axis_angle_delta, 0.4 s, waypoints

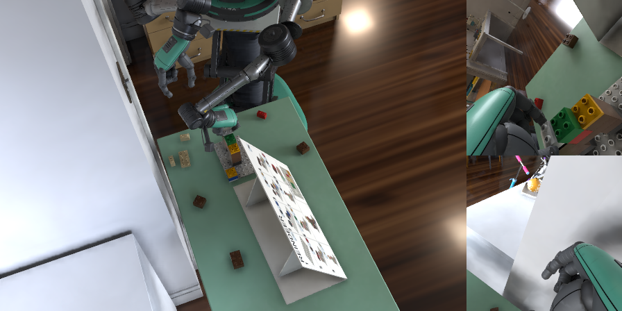R 631 -37 486, 21 16 -97, 61 -79 0, 29, tips 15 16 124, 15 77 125, 7 44 74, -10 40 66, -21 39 59. L 495 27 104, -24 -12 -96, 49 -87 -1, 13, tips 16 -28 124, 16 -68 125, 6 -44 63, -10 -43 56, -22 -42 51. Base. Camera 1466 322 1546, -52 -15 -84, -15 98 -8

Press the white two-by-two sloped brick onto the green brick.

right position: 0.2 0.0 -0.1; rotation: -0.07 1.00 0.01 0.1; gripper: 2.9; thumb: 0.0 0.0 0.0; index: 0.0 0.1 0.0; middle: 0.0 0.0 0.0; ring: 0.0 0.0 0.0; little: 0.0 0.0 -0.1
left position: -0.1 0.0 -1.4; rotation: -0.22 0.87 -0.44 0.1; gripper: 0.0; thumb: 0.4 -3.8 -1.7; index: 0.6 3.9 -1.9; middle: 0.0 0.0 0.0; ring: 0.0 0.1 0.0; little: 0.0 0.0 0.0
base: 0.0 0.0 0.0
